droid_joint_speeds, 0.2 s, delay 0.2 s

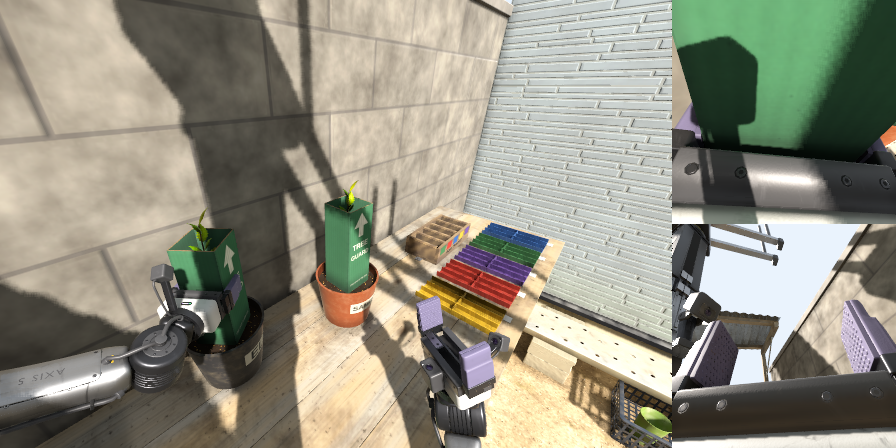R joints 28 -9 2 97 150 -54 -58, 537 -142 313, 7 25 96, 95 29 -14, 94. L joints 103 52 -116 105 -10 -52 -68, 684 285 253, 100 -2 0, -2 -100 0, 88. Torso joints 293. Base. Head 3 27. Camera 251 5 622, 89 5 -45, 5 -100 0

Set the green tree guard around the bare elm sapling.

[0.00, 0.00, 0.00, 0.00, 0.00, 0.00, 0.00, 0.00, 0.01, 0.02, 0.00, 0.05, 0.01, -0.02, -0.02, 0.00, 0.000, 0.000, 0.000, 0.00, 0.00, 0.00]
